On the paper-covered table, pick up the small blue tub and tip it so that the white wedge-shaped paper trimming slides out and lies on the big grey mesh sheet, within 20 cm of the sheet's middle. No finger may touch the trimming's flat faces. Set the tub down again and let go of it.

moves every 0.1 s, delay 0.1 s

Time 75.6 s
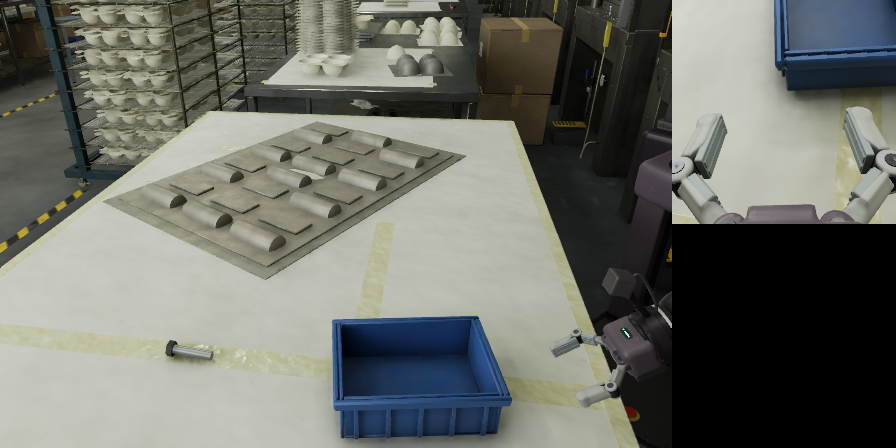C528 R563618372414550498498500600070e619593394

hold
hold
hold
hold
hold
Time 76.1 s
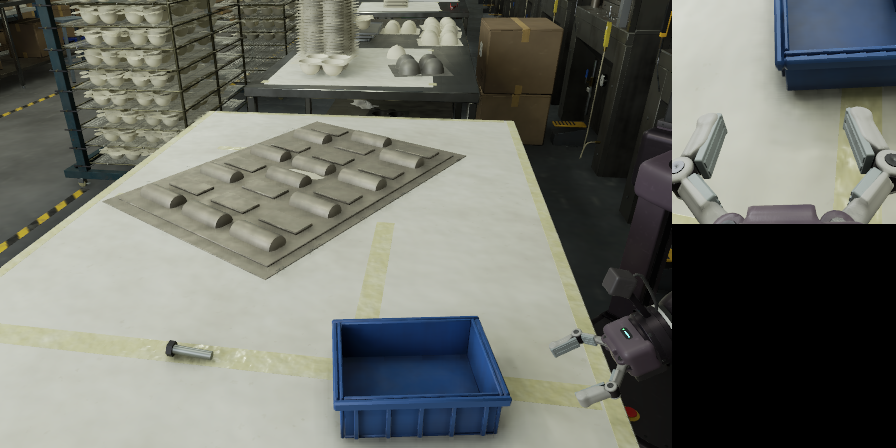C528 R563618372414550498498500600070e619593394

done
